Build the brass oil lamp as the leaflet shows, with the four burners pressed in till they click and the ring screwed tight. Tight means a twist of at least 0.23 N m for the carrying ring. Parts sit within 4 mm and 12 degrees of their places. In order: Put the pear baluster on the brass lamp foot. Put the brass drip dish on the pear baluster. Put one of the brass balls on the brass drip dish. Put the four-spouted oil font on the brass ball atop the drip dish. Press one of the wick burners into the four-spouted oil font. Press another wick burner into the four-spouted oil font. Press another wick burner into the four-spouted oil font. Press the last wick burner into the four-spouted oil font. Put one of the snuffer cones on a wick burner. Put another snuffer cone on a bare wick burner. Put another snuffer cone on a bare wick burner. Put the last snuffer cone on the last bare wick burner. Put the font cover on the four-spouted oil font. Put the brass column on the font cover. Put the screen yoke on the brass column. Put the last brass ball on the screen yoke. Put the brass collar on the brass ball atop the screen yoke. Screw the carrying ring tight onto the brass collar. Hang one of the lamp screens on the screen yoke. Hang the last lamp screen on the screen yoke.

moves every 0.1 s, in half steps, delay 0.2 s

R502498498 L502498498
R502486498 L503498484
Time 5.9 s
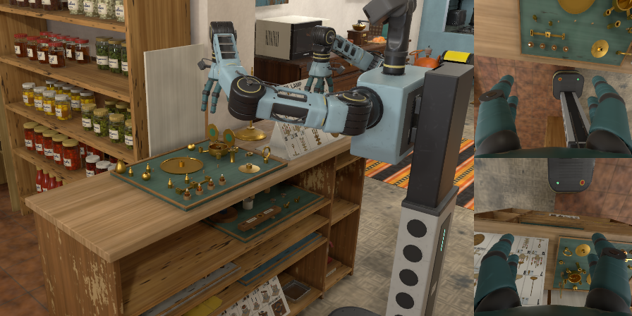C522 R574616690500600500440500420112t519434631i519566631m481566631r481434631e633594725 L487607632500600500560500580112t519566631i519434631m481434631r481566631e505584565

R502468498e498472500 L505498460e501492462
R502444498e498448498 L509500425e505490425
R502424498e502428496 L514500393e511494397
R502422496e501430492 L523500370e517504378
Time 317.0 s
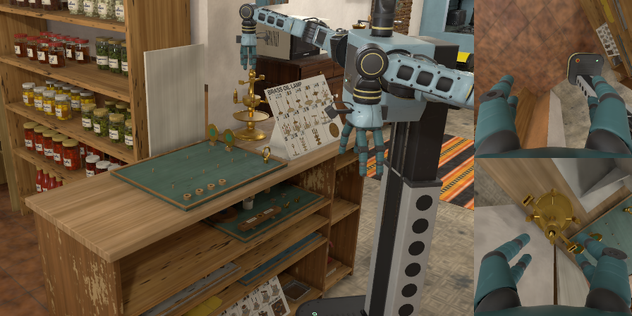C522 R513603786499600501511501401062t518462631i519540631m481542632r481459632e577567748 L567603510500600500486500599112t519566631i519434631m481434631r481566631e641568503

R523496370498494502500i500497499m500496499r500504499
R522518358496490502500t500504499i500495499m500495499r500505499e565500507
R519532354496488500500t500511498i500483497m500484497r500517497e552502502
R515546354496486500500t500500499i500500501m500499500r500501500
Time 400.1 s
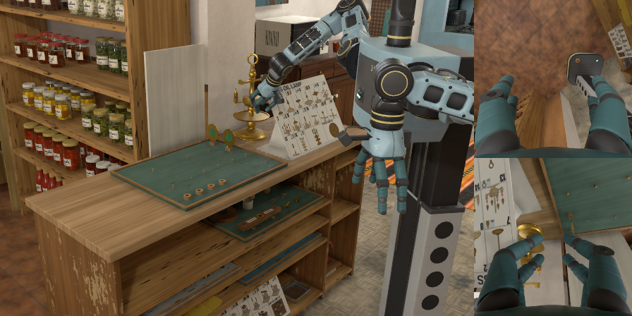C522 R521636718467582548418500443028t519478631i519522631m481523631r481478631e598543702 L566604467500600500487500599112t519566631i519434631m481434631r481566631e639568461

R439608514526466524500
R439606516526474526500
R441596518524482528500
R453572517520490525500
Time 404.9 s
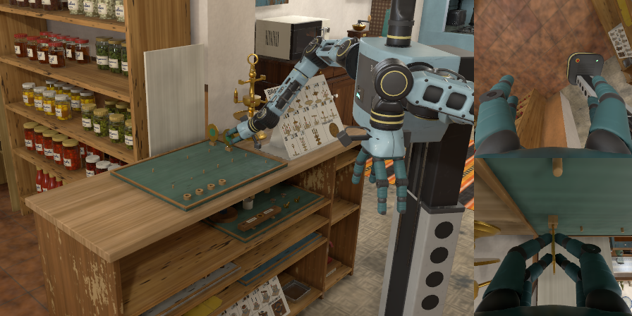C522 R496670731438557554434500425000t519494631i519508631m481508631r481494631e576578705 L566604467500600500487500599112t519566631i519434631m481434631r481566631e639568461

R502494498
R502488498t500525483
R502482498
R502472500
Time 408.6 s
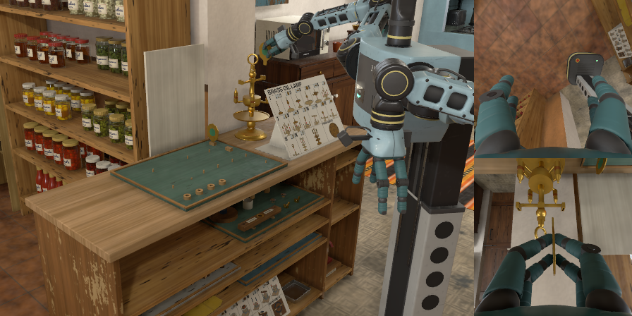C522 R535589768438557555433498426000t519495630i519507631m481507630r481495631e626541691 L566603467500600500487500599112t519566631i519434631m481434631r481566631e639568461

R505556624
R482558612500502498500
R467554597
R465542571
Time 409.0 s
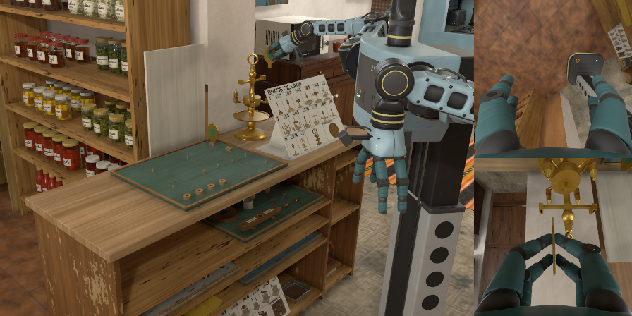C522 R538596786438557554433498426000t519495630i519507631m481507630r481495631e623554697 L566603468500600500487500599112t519566631i519434631m481434631r481566631e639568461

R469528546502502500500
R480514524
hold
hold
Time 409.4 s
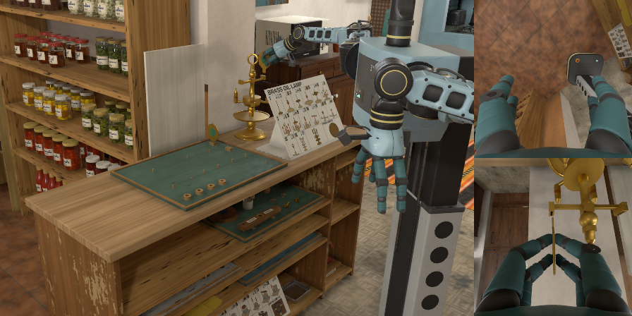C522 R533603798438558554433497426000t519495630i519507631m481507630r481495631e610565704 L566603468500600500487500599112t519566631i519434631m481434631r481566631e639568461

hold
hold
hold
hold
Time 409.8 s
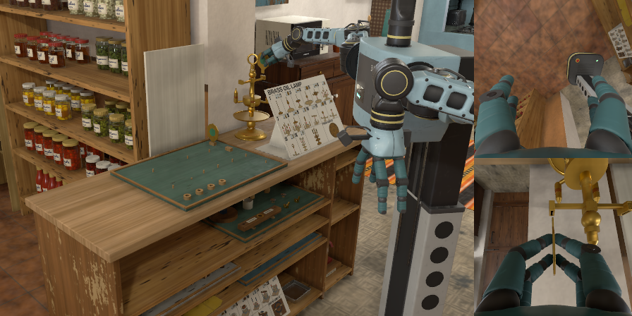C522 R532604799439557554433498426000t519495630i519507631m481507630r481495631e608566705 L566603468500600500487500599112t519566631i519434631m481434631r481566631e639568461

hold
hold
R502496496
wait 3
R500498498
hold
hold
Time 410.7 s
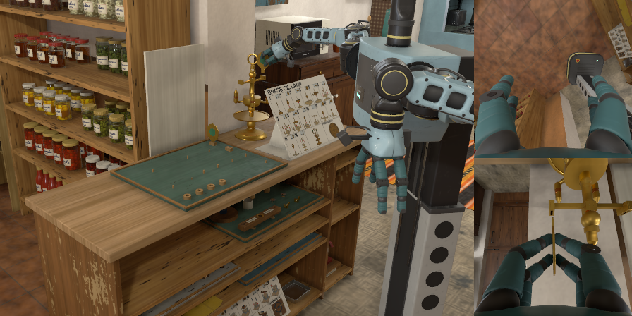C522 R532603799439557555432498426000t519495630i519507631m481507630r481495631e608565705 L566603468500600500487500599112t519566631i519434631m481434631r481566631e639568461

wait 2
R504500498500502500500
R504504498502506500500
R504506498
R504506496
R502504496
R502504498t500523485i500461466m500462468
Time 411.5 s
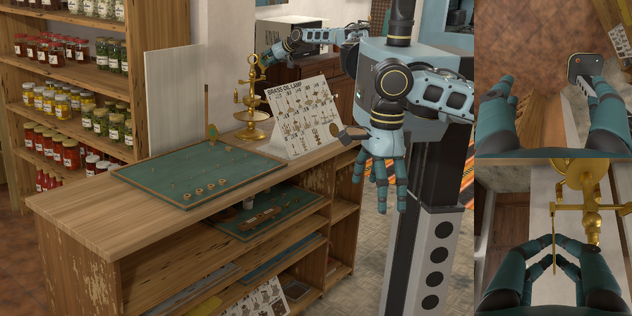C522 R533604799440557556431499428000t519495630i519507631m481507630r481495631e608565705 L566603468500600500487500599112t519566631i519434631m481434631r481566631e639568461

hold
hold
R500500498
hold
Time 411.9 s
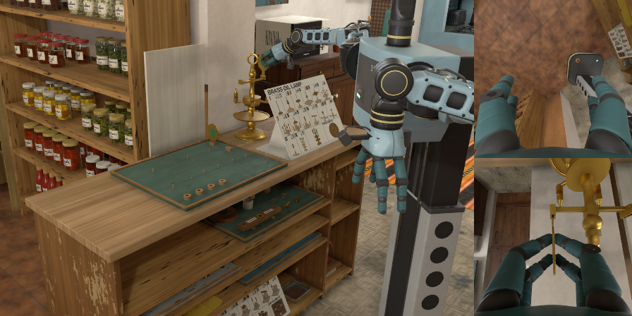C522 R533605799440557557431499428000t519495630i519507630m481507630r481495631e609565705 L566603468500600500487500599112t519566631i519434631m481434631r481566631e639568461

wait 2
R500498496
hold
R500500496
hold
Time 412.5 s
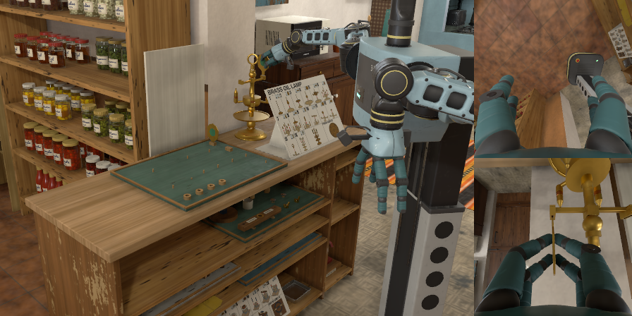C522 R532606798440557557431499428000t519495630i519507630m481507630r481495631e609565705 L566603468500600500487500599112t519566631i519434631m481434631r481566631e639568461

R502502498
R502504498
R502506498
hold
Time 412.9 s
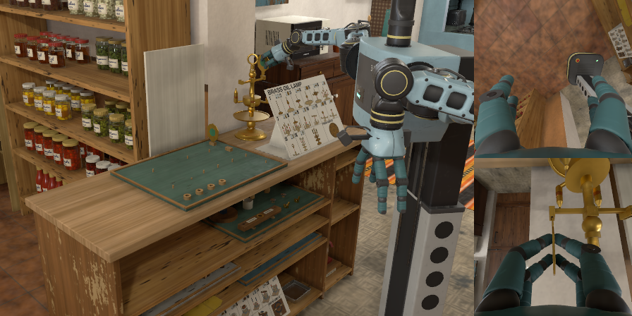C522 R532606798440557557431499428000t519495630i519507630m481507630r481495631e609565705 L566603468500600500487500599112t519566631i519434631m481434631r481566631e639568461

R500506498
hold
R500506500498500498500
hold
hold
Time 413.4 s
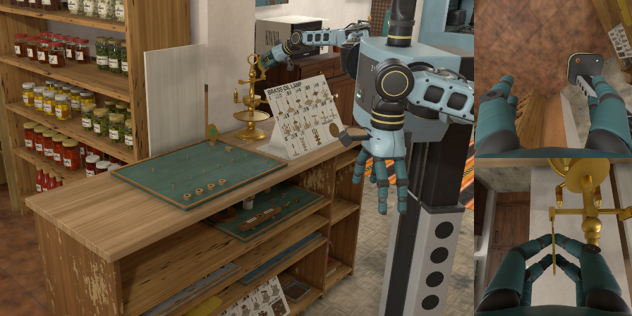C522 R533606798440556557430499428000t518495630i519507630m481507630r481495631e609565705 L566604467500600500487500599112t519566631i519434631m481434631r481566631e639568461

hold
R500500500
R500494500
R500492500
R500492500
hold
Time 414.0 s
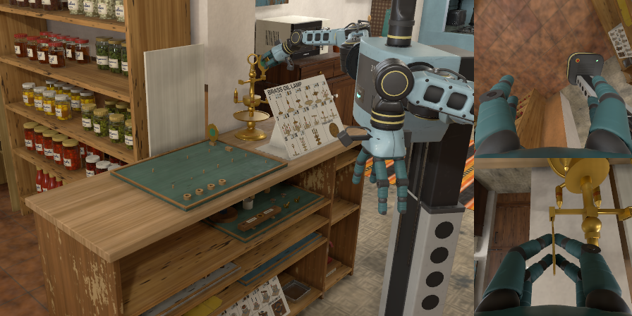C522 R533606798440557556431499428000t519495630i519507630m481507630r481495631e609565705 L566603467500600500487500599112t519566631i519434631m481434631r481566631e639568461

hold
hold
hold
hold
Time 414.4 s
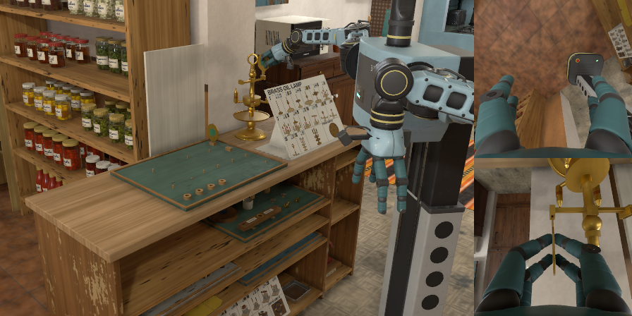C522 R533605798441557556431499428000t519495630i519507630m481507630r481495631e609565705 L566603468500600500487500599112t519566631i519434631m481434631r481566631e639568461

R500500498
R500502498
R500504498
R500504498
R500504498
R500506498
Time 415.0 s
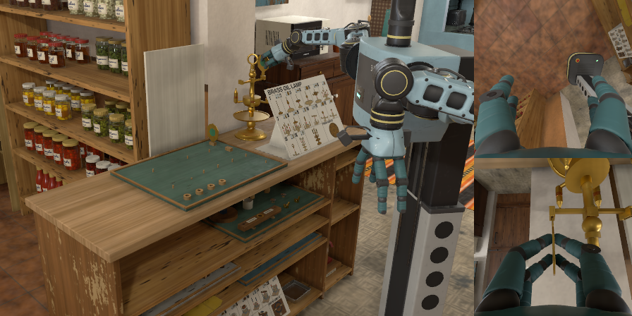C522 R532606798441557556431499428000t519495630i519507630m481507630r481495631e608565705 L566603468500600500487500599112t519566631i519434631m481434631r481566631e639568461

hold
R500506500
hold
hold
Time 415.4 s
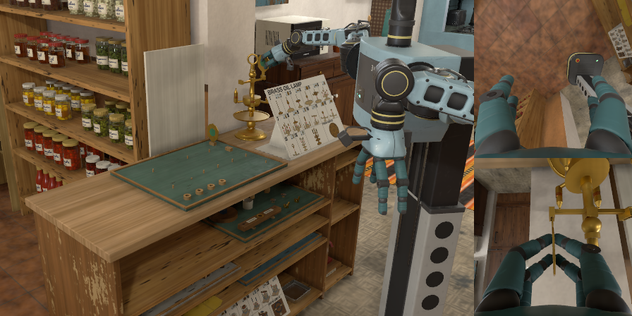C522 R533606798440557557430499428000t518495630i519507630m481507630r481495631e608565705 L566604467500600500487500599112t519566631i519434631m481434631r481566631e639568461

R500500500
R500494500
R500492500
R502492498
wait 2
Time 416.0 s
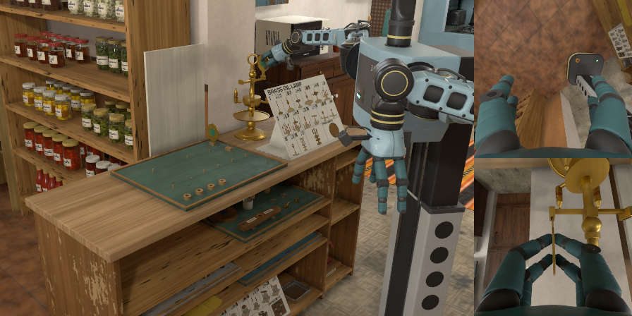C522 R532606798441557556431499428000t519495630i519507630m481507630r481495631e609565705 L566603468500600500487500599112t519566631i519434631m481434631r481566631e639568461

hold
hold
hold
R502500500
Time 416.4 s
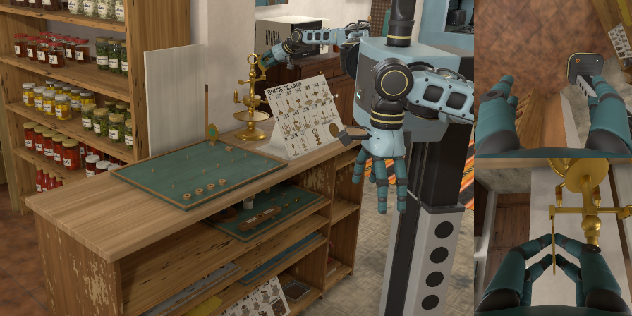C522 R533605798441557556431499428000t519495630i519507630m481507630r481495631e609565705 L566603468500600500487500599112t519566631i519434631m481434631r481566631e639568461

R502502500
R502504498
R502506498
hold
R500504498
hold
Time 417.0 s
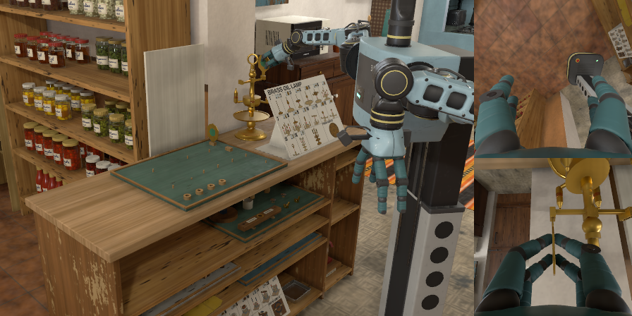C522 R533606798441557556431499428000t519495630i519507630m481507630r481495631e609565705 L566603468500600500487500599112t519566631i519434631m481434631r481566631e639568461

hold
hold
hold
R502504498
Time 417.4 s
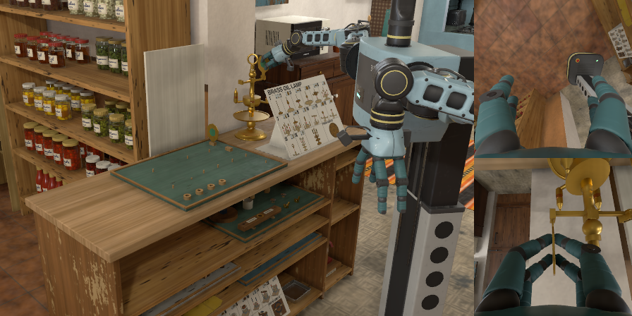C522 R533607798441557556431499428000t519495630i519507630m481507630r481495631e609565705 L566603468500600500487500599112t519566631i519434631m481434631r481566631e639568461

R500510498
R500514498
R500514500
hold
R502504498
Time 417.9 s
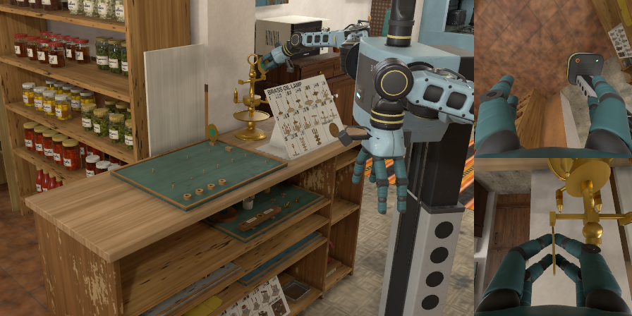C522 R533609798441557556431499428000t519495630i519507630m481507630r481495631e608566705 L566603468500600500487500599112t519566631i519434631m481434631r481566631e639568461

hold
hold
R500500498
Rt500523486m500462467
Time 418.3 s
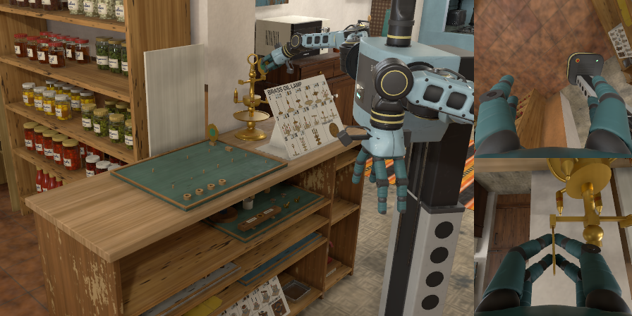C522 R533610798441557556430499428000t519495630i519507630m481507630r481495631e608566705 L566603467500600500487500599112t519566631i519434631m481434631r481566631e639568461

Rt500512494i500477486m500478487r500522487
R500498500t500500499i500501500m500500501r500501500
Rt500498500i500502500m500502500r500498500
R500498500t500496500i500504500m500504500r500496500
Rt500490500i500510500m500510499r500488499
R502498498t500485500i500515500m500515499r500483499
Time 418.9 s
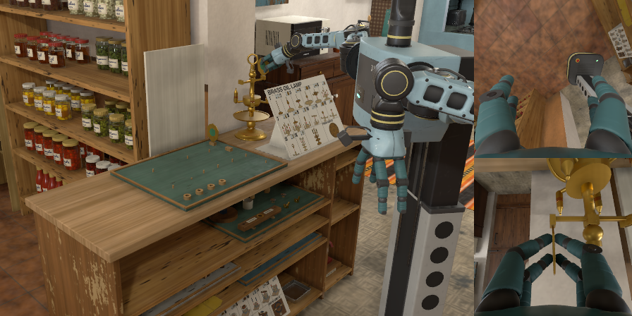C522 R533610798441557556431499428002t519491630i519510631m481510631r481492631e608567705 L566603467500600500487500599112t519566631i519434631m481434631r481566631e639568461

R507492491t500489501i500511500m500510500r500488500
R517484483
R528472472i500501500
R541460461e556454476
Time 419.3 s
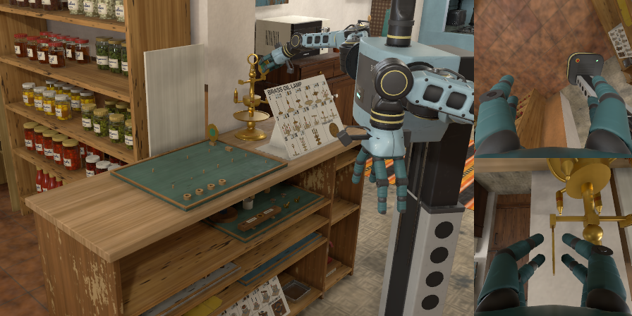C522 R533609798441557556430499428028t519478631i519522631m481522631r481478631e610566705 L566603468500600500487500599112t519566631i519434631m481434631r481566631e639568461

R547454450e562448471
R546452446498498496500e560448468
R526464438493498492500
R495480428491498491500
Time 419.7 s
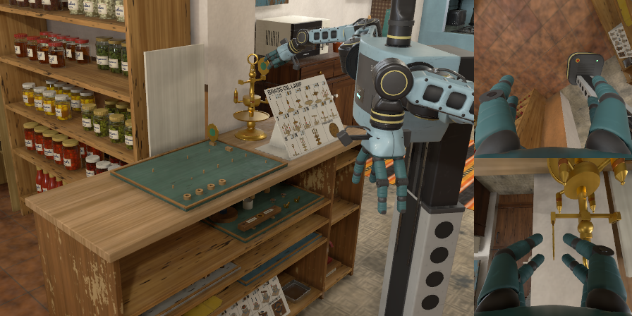C522 R539604792441557557430499428028t519478631i519522631m481522631r481478631e616560702 L566603468500600500487500599112t519566631i519434631m481434631r481566631e639568461

R460496417489496489500
R431508407491496489500
R414514400491496491500
R406518397493496492500
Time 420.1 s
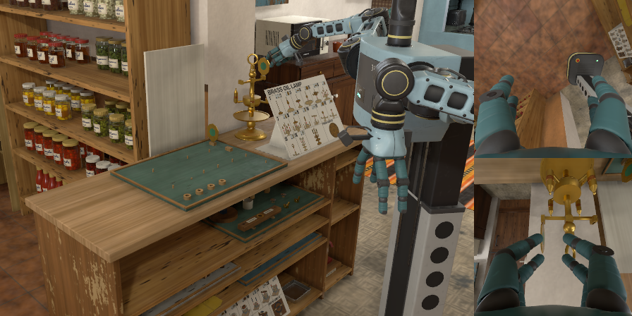C522 R537601779444563553431500428028t519478631i519522631m481522631r481478631e620548697 L566603467500600500487500599112t519566631i519434631m481434631r481566631e639568461

R406522395
R408528392496496496500
R414540394
R418554396
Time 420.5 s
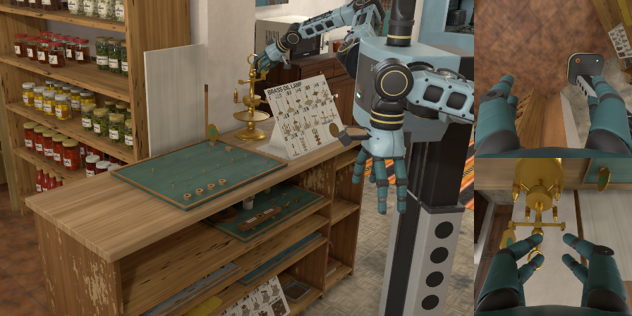C522 R522604763446567551432501427028t519478631i519522631m481522631r481478631e611538696 L566603467500600500487500599112t519566631i519434631m481434631r481566631e639568461

R425568405500498502500
R430582417
R435596429502498504500
R439608440504498506500
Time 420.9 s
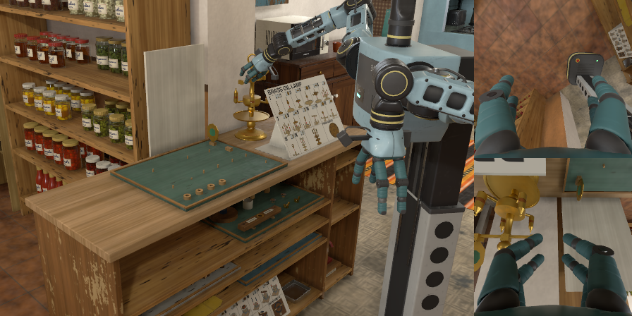C522 R509614747445567550433500426028t519478631i519522631m481522631r481478631e605543700 L566603467500600500487500599112t519566631i519434631m481434631r481566631e639568461

R444618452504498506500
R447624464506498506500
R450628474506498506500
R453630483507498508500
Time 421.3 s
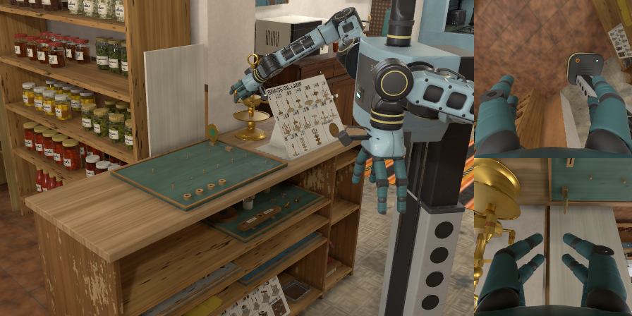C522 R499632739443565551433500425028t519478631i519522631m481522631r481478631e595556706 L566603467500600500487500599112t519566631i519434631m481434631r481566631e639568461

R455626493507498508500
R458616503507500508500
R465596509507500508500
R471568514506500506500
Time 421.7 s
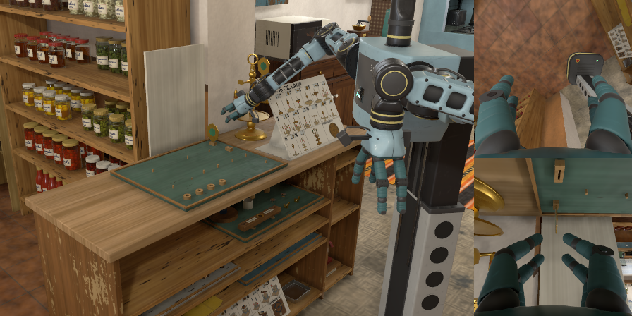C522 R491653737440561552434500425028t519478631i519522631m481522631r481478631e582569707 L566603467500600500487500599112t519566631i519434631m481434631r481566631e639568461

R483542513504500506500
R493520511
hold
hold
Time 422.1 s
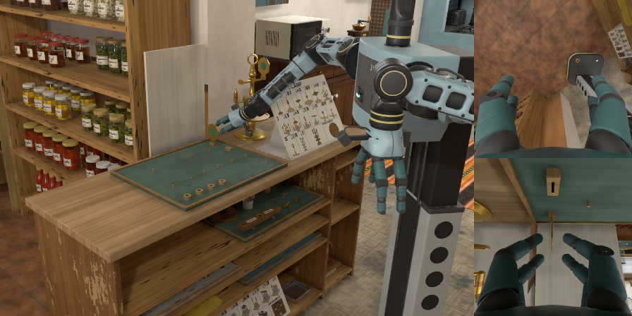C522 R487662739438557554434500425028t519478631i519522631m481522631r481478631e575576705 L565604467500600500487500599112t519566631i519434631m481434631r481566631e639568461

hold
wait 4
R504498502
hold
hold
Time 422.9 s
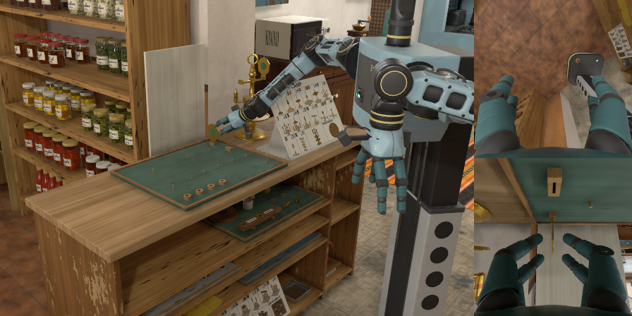C522 R487662740438557554434500425028t519478631i519522631m481522631r481478631e575576705 L566604467500600500487500599112t519566631i519434631m481434631r481566631e639568461

hold
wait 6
R491508509t500505500i500496500m500496500r500505500
R481518519500498500500
R468530528t500505500i500496500m500496500
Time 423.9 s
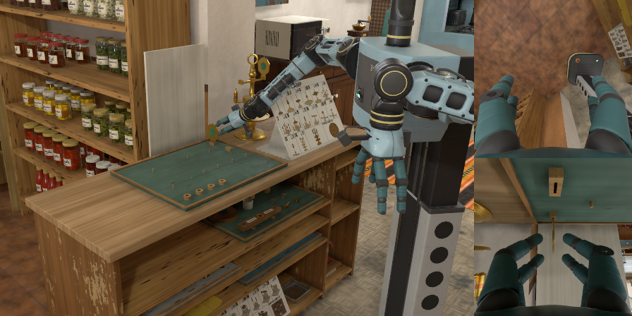C522 R487662740438557554434500425028t519478631i519522631m481522631r481478631e575576705 L566604467500600500487500599112t519566631i519434631m481434631r481566631e639568461

R464536531t500504500i500496500m500496500r500504500
R464534531t500503499i500497499m500497499r500504499
R470528526t500511496i500484494m500484494r500516494
R479518518t500504499i500495499m500495499r500505499
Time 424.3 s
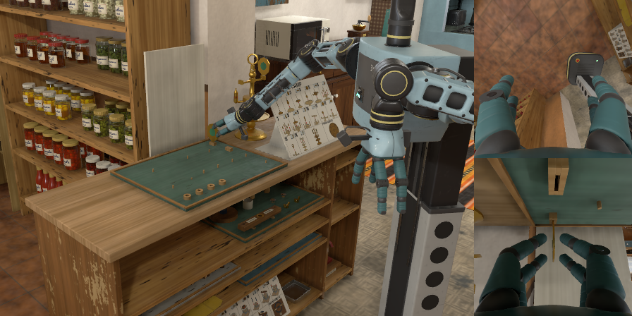C522 R481668745438557553435500424016t519485631i519517631m481517630r481484631e569583702 L565603467500600500487500599112t519566631i519434631m481434631r481566631e639568461

R489510511t500509497i500487495m500488495r500512495
Rt500494502i500506503m500507503r500493503
R498502502i500507503m500508503r500491503
Rt500492503i500509504m500509504r500490504
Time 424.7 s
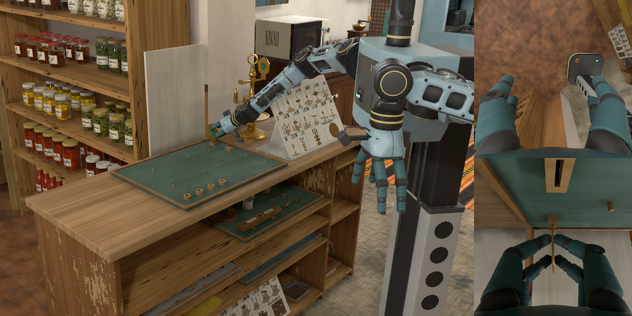C522 R478670747438557553435500424001t519491629i519508628m481509628r481492628e566586700 L566604467500600500487500599112t519566631i519434631m481434631r481566631e639568461

Rt500497501i500504502m500503502r500496502
Ri500501500
Rt500501500m500499500r500501500
hold
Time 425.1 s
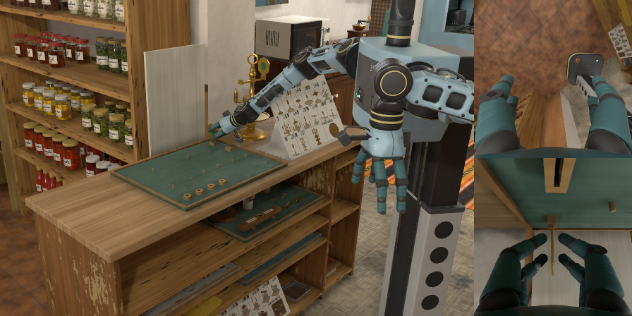C522 R478670747438557553435500424015t519484631i519516632m481516631r481483632e565587700 L565604467500600500487500599112t519566631i519434631m481434631r481566631e639568461

Rt500506500i500495500m500494500r500507499
hold
Rt500506499i500495500m500494499r500506499
Rt500506500i500495500m500494500r500505500
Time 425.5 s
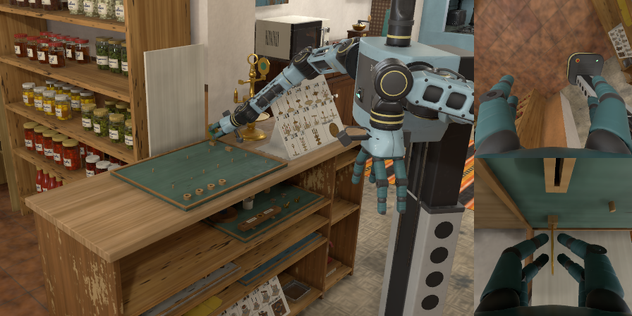C522 R478670747438557554435500424009t519488631i519513631m481513632r481487631e565587700 L566604467500600500487500599112t519566631i519434631m481434631r481566631e639568461

Rt500505500i500495500m500494500r500505500
Rt500502500i500497500m500495500
Rt500509495i500486493m500486493r500514493
Rt500519488i500471481m500471480r500529481
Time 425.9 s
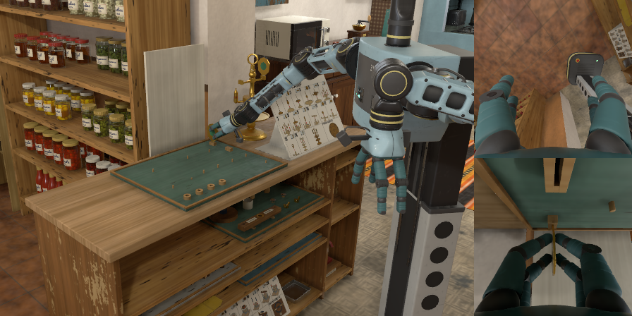C522 R478670747438557554435500424000t519493632i519509632m481508632r481492632e565587700 L565604467500600500487500599112t519566631i519434631m481434631r481566631e639568461

Rt500527480i500460467m500461466r500539467
Rt500526482m500462468
Ri500462469r500537469
Rt500525483
hold
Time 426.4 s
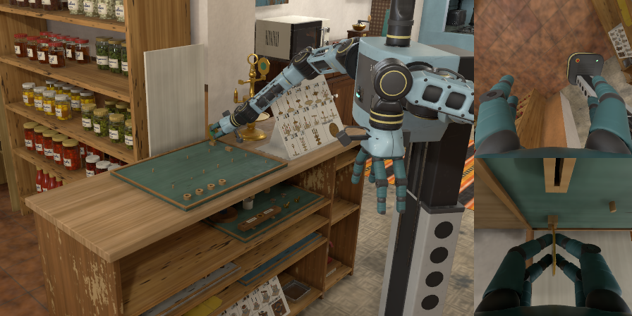C522 R478670748438557554435500424000t519495630i519507631m481506631r481494630e565587700 L565603467500600500487500599112t519566631i519434631m481434631r481566631e639568461

hold
R504496500
R504494500
R504488500
R502482498
R502474498
R502464498
R504456500
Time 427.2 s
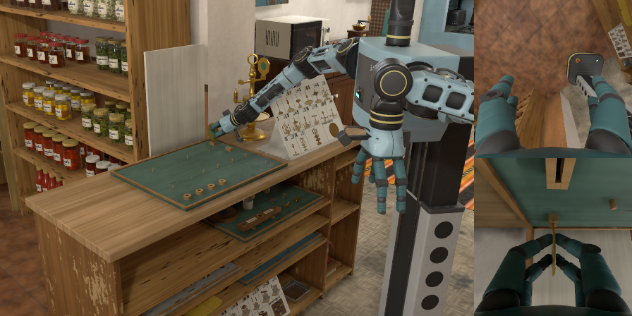C522 R478669748438557553435500424000t519495630i519507631m481506631r481494630e566585700 L565603468500600500487500599112t519566631i519434631m481434631r481566631e639568461

R504452500
R502456500
R502464498
R500476498
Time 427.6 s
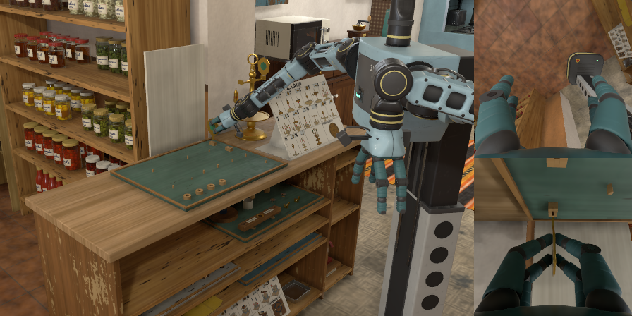C522 R478663747438557554435500424000t519495630i519507631m481506631r481494630e569581702 L566603467500600500487500599112t519566631i519434631m481434631r481566631e639568461

R502486500
hold
Rt500524484i500462468m500462468
hold
